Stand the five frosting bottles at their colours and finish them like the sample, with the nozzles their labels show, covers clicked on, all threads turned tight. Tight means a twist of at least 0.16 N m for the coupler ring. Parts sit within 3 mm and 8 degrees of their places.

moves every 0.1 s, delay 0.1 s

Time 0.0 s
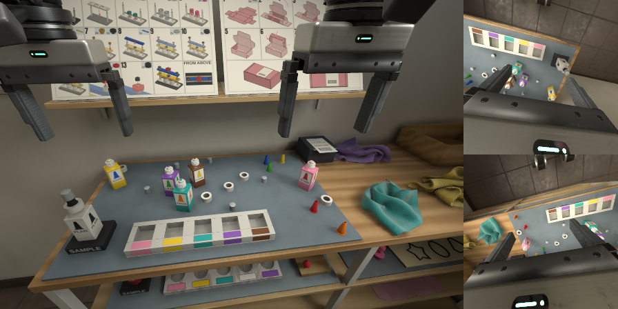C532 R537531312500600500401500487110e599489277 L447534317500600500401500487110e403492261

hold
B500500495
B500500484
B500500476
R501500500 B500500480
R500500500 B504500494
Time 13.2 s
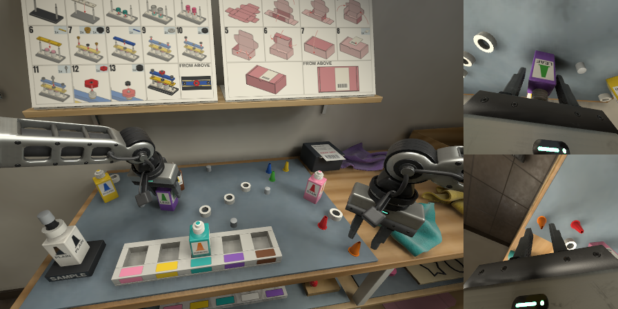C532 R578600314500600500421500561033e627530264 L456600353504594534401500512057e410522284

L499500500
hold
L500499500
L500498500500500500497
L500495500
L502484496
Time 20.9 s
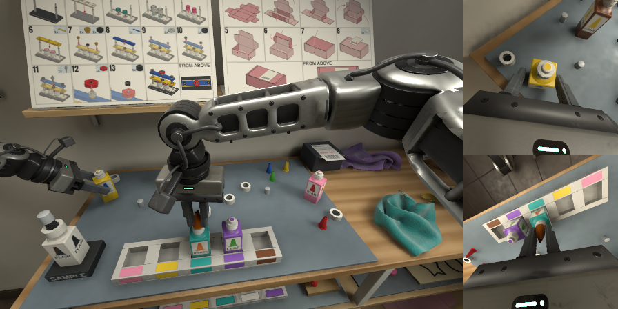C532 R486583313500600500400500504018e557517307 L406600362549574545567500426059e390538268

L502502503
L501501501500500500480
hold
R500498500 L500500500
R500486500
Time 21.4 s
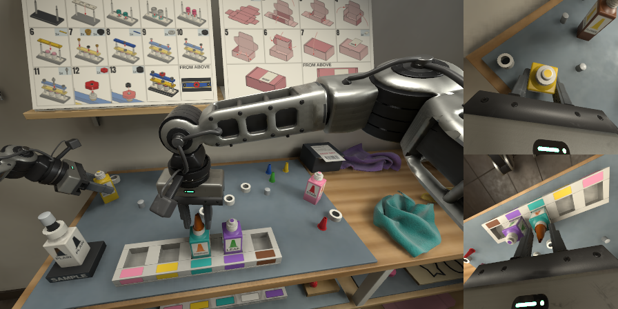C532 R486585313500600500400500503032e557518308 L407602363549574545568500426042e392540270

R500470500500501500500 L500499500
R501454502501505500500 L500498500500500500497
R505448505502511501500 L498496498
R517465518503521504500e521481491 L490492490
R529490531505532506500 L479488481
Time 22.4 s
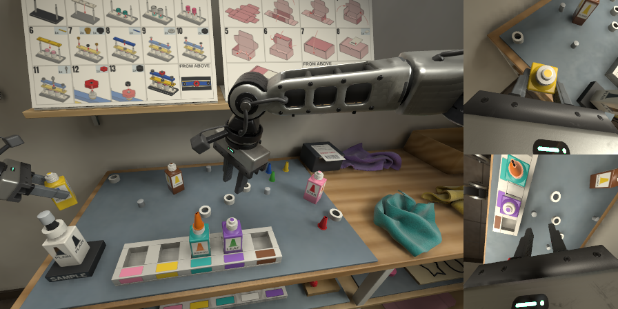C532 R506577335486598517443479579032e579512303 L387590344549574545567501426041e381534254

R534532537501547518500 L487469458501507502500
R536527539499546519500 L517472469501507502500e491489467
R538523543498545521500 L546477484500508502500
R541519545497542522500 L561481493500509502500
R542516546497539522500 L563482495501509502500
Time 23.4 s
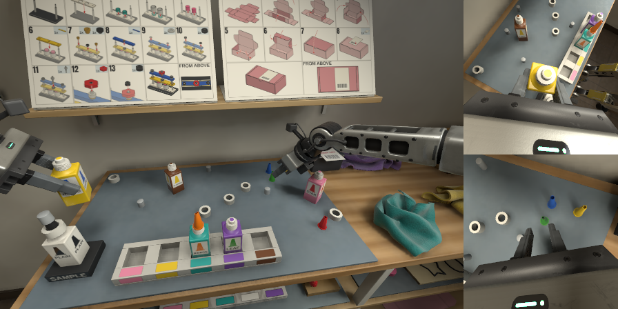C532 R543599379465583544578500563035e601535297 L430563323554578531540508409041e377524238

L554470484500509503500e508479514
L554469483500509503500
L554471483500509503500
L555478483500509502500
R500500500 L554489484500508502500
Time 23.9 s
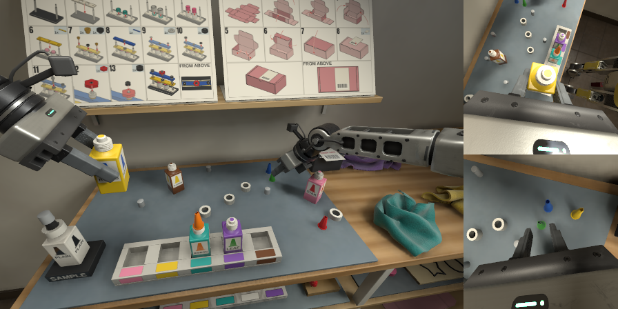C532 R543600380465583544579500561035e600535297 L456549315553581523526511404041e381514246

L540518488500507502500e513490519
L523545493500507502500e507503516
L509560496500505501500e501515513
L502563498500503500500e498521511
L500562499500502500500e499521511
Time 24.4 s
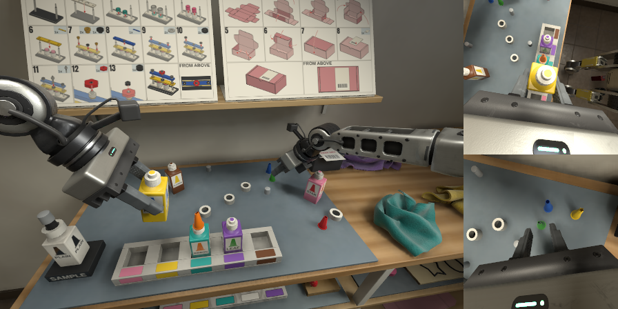C532 R543600380465583544579500562035e600535297 L472567310553583517514511402041e387512256

L499557500e501518511
L499546500
L499532500
L499516500
hold
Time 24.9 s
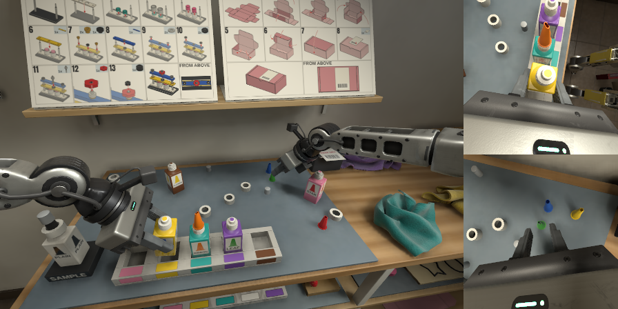C532 R543600380465583544579500562035e600535297 L472591310553583516512511401041e387521262

L500500500
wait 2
L500503501
L500506501
L503505499
L506503497
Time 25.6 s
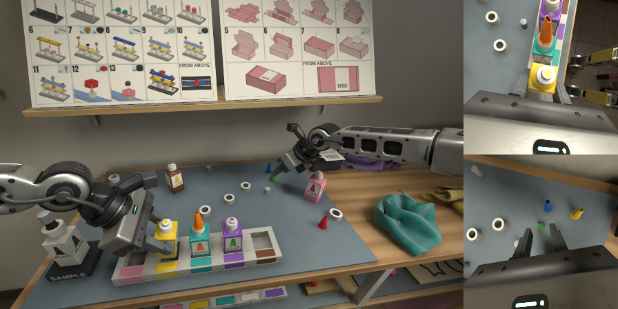C532 R543600380465583544579500562035e600535297 L472594311553583516513511401041e388523263

L505503497
L501504499499500498500
L499507501497500494500
L496509502495500490500
L495509502494500489500
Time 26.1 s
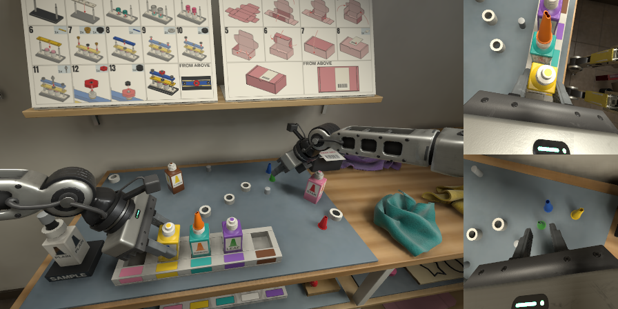C532 R543600380465583544579500562035e600535297 L472596310557581514513508401041e386527262

L495509502495500490500
L497506502497500494500
R499502501 L498503501499499498512
R495512505
R491523509 L500500500
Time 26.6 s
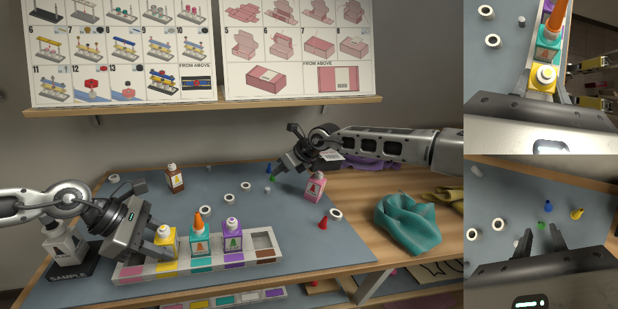C532 R543600380465583544579500562035e600536297 L471599311566574509514500401050e385533260

R492522509
R495515506 L500498500
R497507503 L500487499
R499502501500500500480 L500472500501501501500
R500500501 L500458502503502503500e499477495
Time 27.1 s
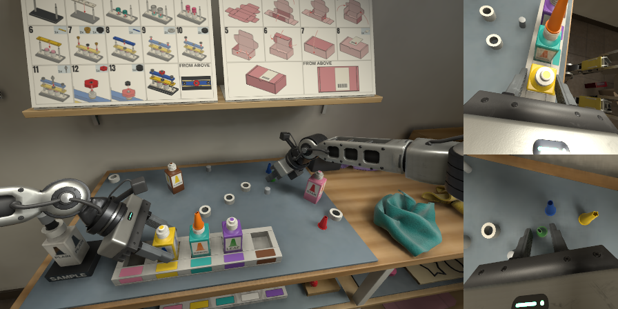C532 R540609384465583544579500562034e594541301 L471596311566574510514500401053e384531259

L499451504506503507500
L499458510510506514500
R500500499 L499470517513509519500
R500499500500500500497 L500482525514510521500
R500496499 L500492529514510522503
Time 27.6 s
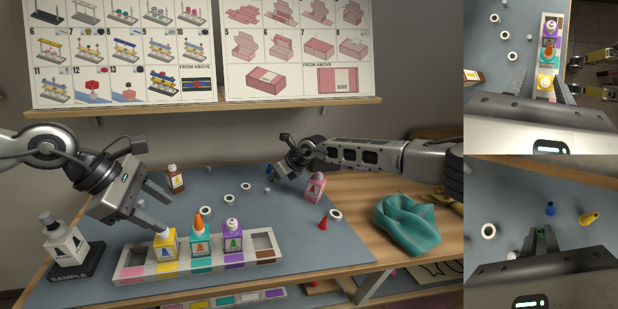C532 R540609384465583544579500562017e594541301 L470575317549586517501519402053e390516263

R499488493500499500500 L500500530514511523500e531476523
R496480484500497500500e513484494 L500504528513511523500
R488475471500493500500 L499506527511511524500
R478475458500489500500 L499507527510512524500
R474476451500486500500 L499508527509512524500
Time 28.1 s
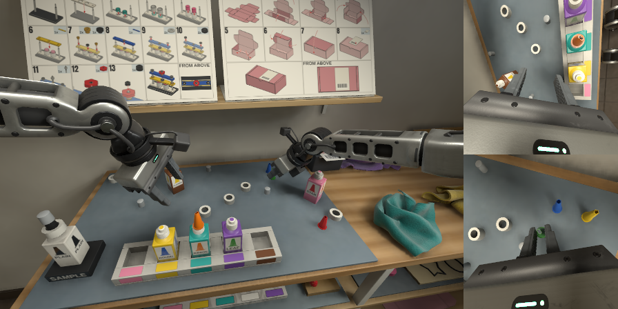C532 R536600374462583542574500567017e601533297 L470576333514594532468534412056e408505276

R473475449500484500500 L499507527508511525503
R473475449500483500500 L499508527507511525500
R473475449499483500500 L498509528506511525500
R472475449499482500500e505487494 L496511529505511526500
R472474448499482500500 L495512529504510526500
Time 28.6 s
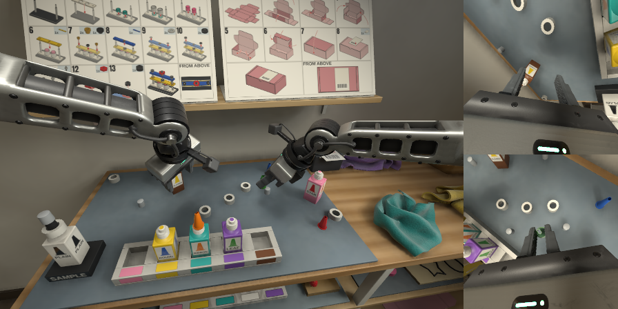C532 R521586347452583529551500586017e607527291 L469581348479587544436522426059e429504286

R473475448499483500500 L492516530503509524500e532520516
R473476449500485500500 L489521529502507520500e520532516
R472482452500487500500 L487523523501504512500e506533512
R474492458499489500500 L488520515e498524507
R481505475499493500500 L492511508
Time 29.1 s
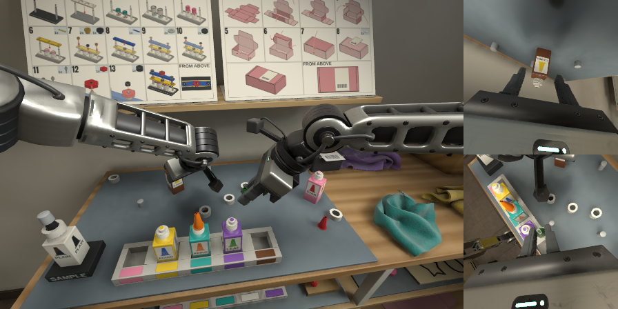C532 R508575322446583516527499596017e606522291 L465589361457574551423500436059e439515292

R488515491 L498504503
R495513498
R499504500500500501500
hold
R500500500
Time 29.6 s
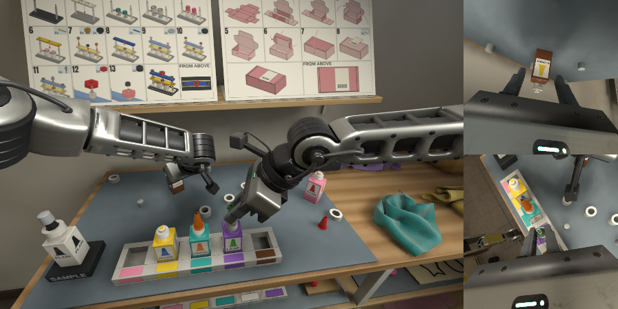C532 R502579315445583512521500598017e602522294 L463592363457574552423500436059e439519293

R500501500 L498501501
R500504501 L492508508500499500500
R501507502 L485516516499498499500e495523504
R501508502 L483519520499498499500e495527504
R500507501 L483517519500499500500
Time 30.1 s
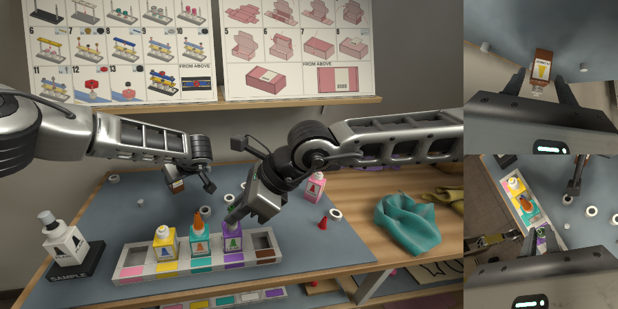C532 R503581316445583512521500598017e602523294 L459597368456575550425500434059e437526294

R500504500 L489511513
R500503500500500500515 L495506506
R500501500 L498502503
L500501501500500500480
L500500500
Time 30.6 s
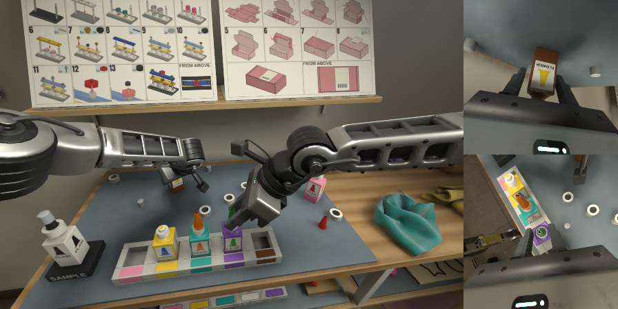C532 R503583316445583512521500598032e602524295 L454601373456575550425500434059e438529295

R502499500 L499500499
R514496499500500499500 L500500500
R528494500499501497503
R544500507498502494500e524499478 L500499500500500500497
R555510516496502490504 L500495500
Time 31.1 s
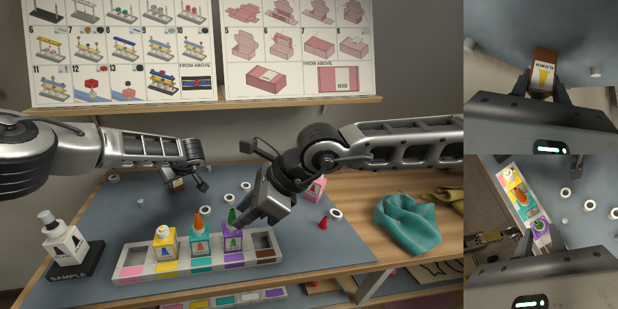C532 R511581316448585512522500598035e610524288 L455601373456575550425500434042e438529295

R560516522495503487500 L502484499
R561519523495504485504 L507473496500501500500
R562519523495505484500 L521467488499504501500
R563519524495505483503e504501495 L536467479498506501500
R563519524495505483500e500497499 L546470473498507501500
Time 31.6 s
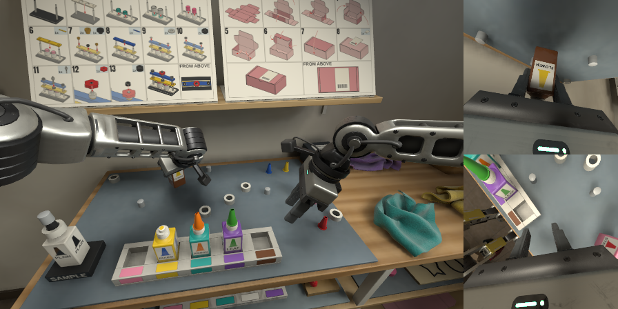C532 R544590328471596506529503596046e617527281 L461590369458575551422499437041e438520293

R561518524496505484503 L549473471498508501500
R558517523497504485500 L549474471497509501500
R554517521497504487500 L548473470496509501500
R539517516499502491500 L546471469496510501500
R522517510500501495500 L544469468497510501500
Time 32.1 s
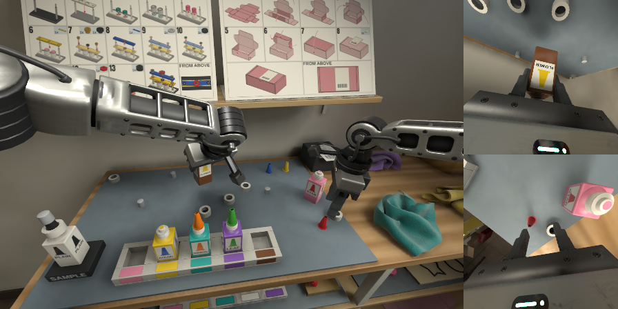C532 R573599339495600500537501593049e616527282 L484576355464577553414495449041e445511291

R509511505 L540465467497510501500
L537463467496510501500
R500500500 L535462466496510501500
L535463465496510500500
L536470464496510500500
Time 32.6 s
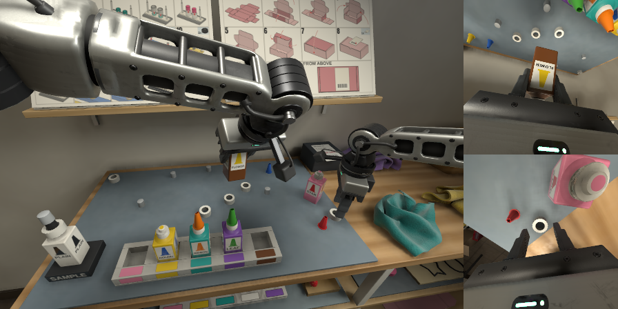C532 R579603341500600500538500593049e616529283 L508555335474580554405490469041e455498285

L535483464497510500500
L526515474497509500500
L514545487497507500500
L505561496498505500500
L501562499499503500500
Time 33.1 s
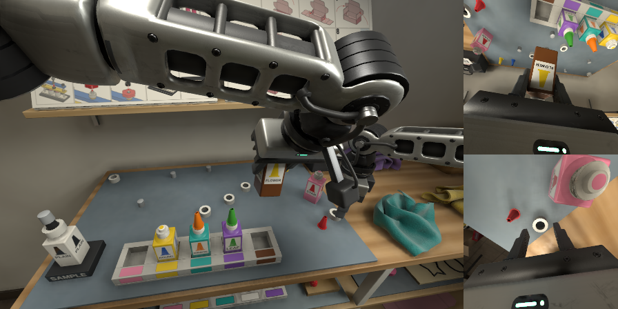C532 R579603341500600500538500593049e616529283 L521561322482583553402489485041e461502286

L500559499
L500554500
L501543500
L500529500
L500515499
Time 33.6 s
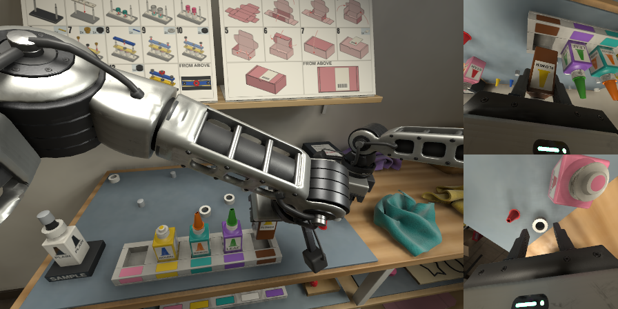C532 R579603341500600500538500593049e616529282 L522590321483583553402489487041e466514290

hold
hold
hold
hold
L499503501500501500500
L500506502
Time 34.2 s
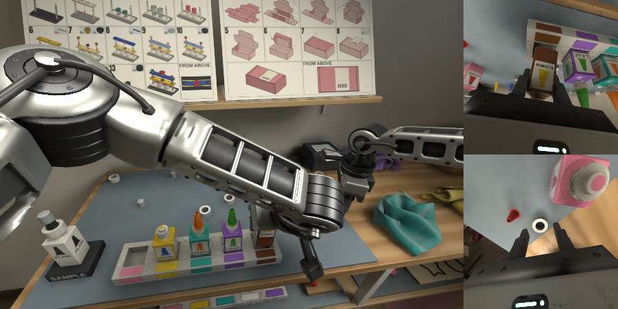C532 R579603341500600500538500593049e616529283 L522592321484583553401489487041e466515290

L501505504
L503503506
L502503504e498510503
L500505501502500499500e495511504
L499507498506500496500
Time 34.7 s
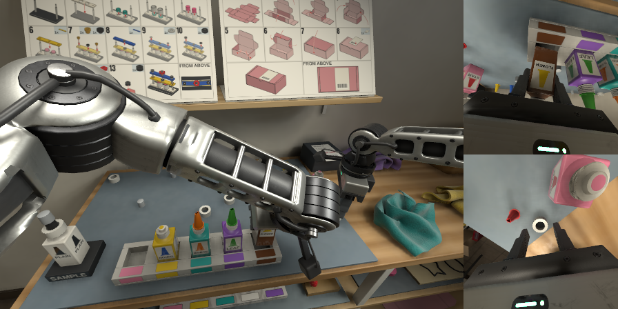C532 R579603342500600500538500593049e616529283 L522595323484583553401489488041e465519292

R500502500 L498508496509500494500
R500510500 L498509495510500494500e496508503
R499518500499500499500 L498509495510500495500e496514504
R499517500 L498507496e497512503
R500512499 L499503498502500500512
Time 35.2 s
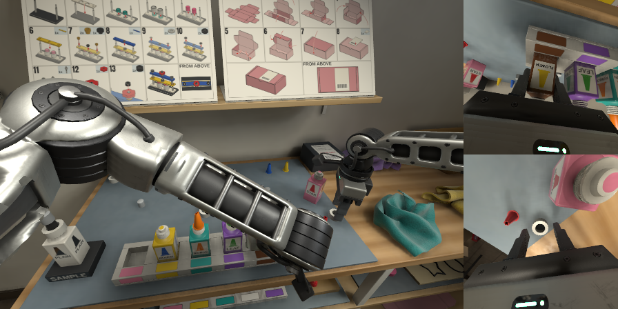C532 R578608341501600499537500593049e615531284 L521599321491575566401500487041e463523293

R500506499
R500503499500500500479
hold
R500500501 L500498500
L500486500
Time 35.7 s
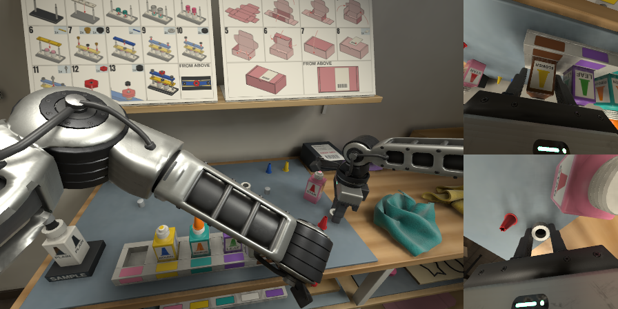C532 R578611341501600499538500593032e614531285 L521600321491574566401500487053e464523293

R500499500 L500471500
R500498499500500500493 L500454500
R500495500500500500504 L500442501500499499500
R497484500500497500500 L500438500499495494500
R492473498500492500500 L498438500499489489497
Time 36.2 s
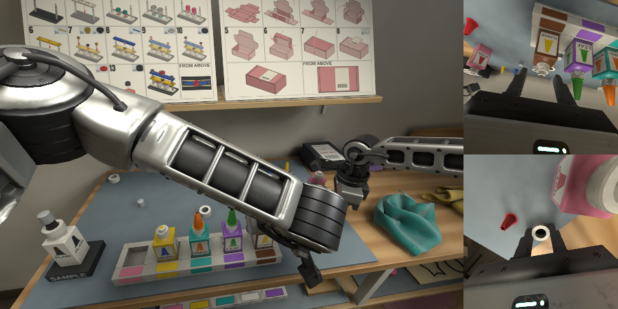C532 R578610341501600499537500593033e614531284 L521581321491574566401501486053e459513291

R476467492500479500500e498486500 L488442502498482483500
R459467487500465500500e492484506 L477453504497477478497
R450471485500457500500e486485512 L461482507496472475500
R449475485499454500500 L449511509496469474500
R452478486499452500500 L445529510495466473500
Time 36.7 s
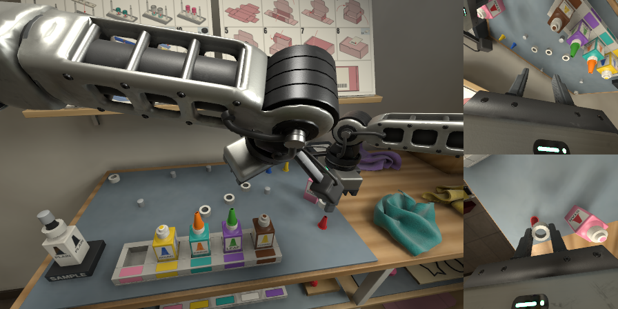C532 R560592336501600500482500598033e610523288 L508556323496581559422534447047e436507289

R454479486500452500500 L446533511494464473495
R455480486500452501500 L447533513493463473500
R457480487499452500500e476488515 L447532516493461473500
R457480488499452500500e473487515 L447531518492460474500
R457480488500452500500e473489514 L448530520491460476495
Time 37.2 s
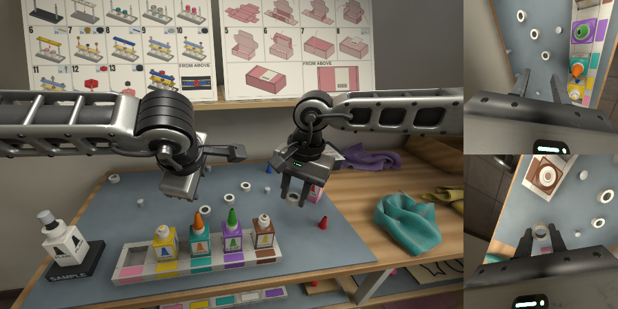C532 R535581328501600500411501546033e597517296 L479574330502588548498548412042e407525282

R458481487500452501500e470492514 L449529522491461478500
R457480487500452501500e469493513 L449528523491462479500
R455479487500451500500e465492512 L449527523491463481500
R453479486500451500500e461492511 L449527523491465484496
R451478485500452500500e457493510 L451527522492470487500
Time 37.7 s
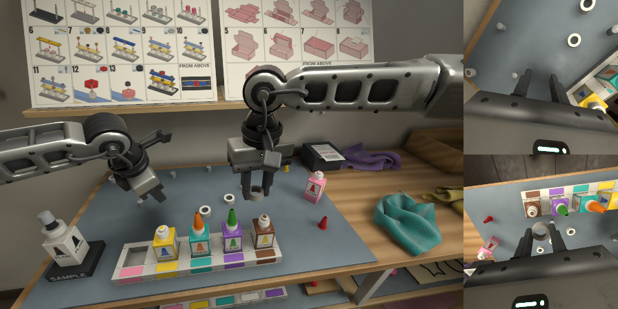C532 R511570321500600501410500457033e579512303 L451589342508593535572519433033e394537272

R449481484500454500500e453494508 L455525520493475489500
R451496485500460500500 L468522516495482492500
R458512487500469500500 L482520512497489496500
R476522493500483501500 L494512506499495499500
R492524498500494501500
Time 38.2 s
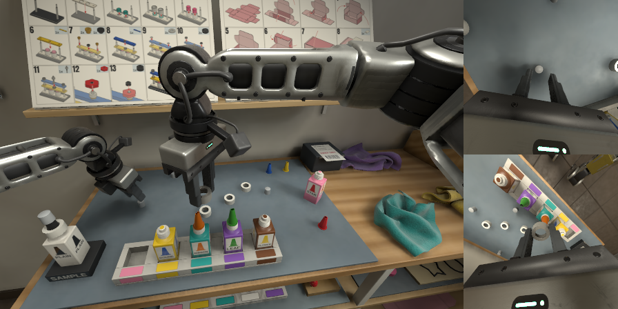C532 R488567314500600500457501410033e560513306 L434601351512595529592500461033e394542271

R500516499 L501499500
hold
hold
L500500500
R501502501500501500500
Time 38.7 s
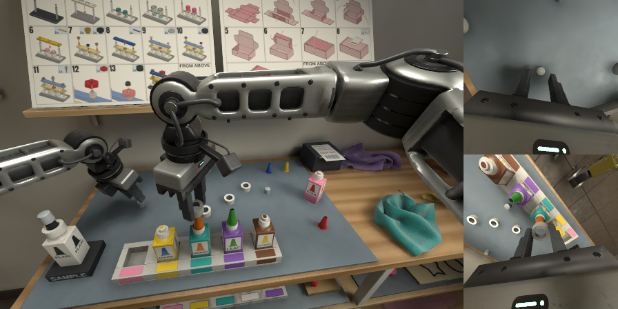C532 R486573313500600500462500407033e558516307 L433602351511595529593500462033e394543272

R501510501500504500500
R501519501500507500500
R501522501500509500500
R501521500500508500500
R500516500500505500500
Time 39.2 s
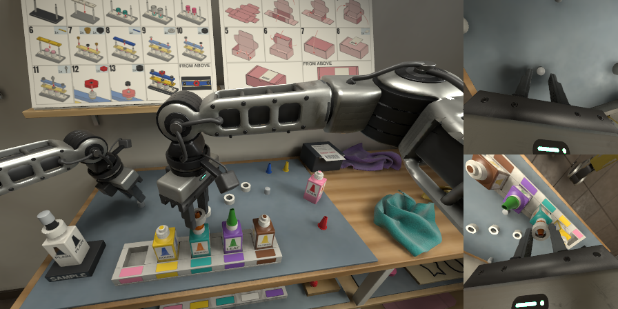C532 R486582314500600500452500413033e558520308 L433602351511595529593500462033e394543272

R500510500500506500500
R500504500500524500500e498496499
R500501500500544500500e498491498
R500501500500554500500
R500501500500557500500
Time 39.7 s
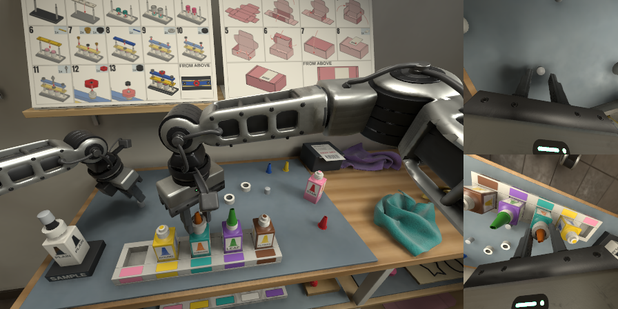C532 R486585314500600501412500452033e557519308 L433602351511595529593500462033e394543272

R501501500500557500500
R501501500500557500500
R500501500500557500500e498490497
R500501500500557500500
R500501500500557500500
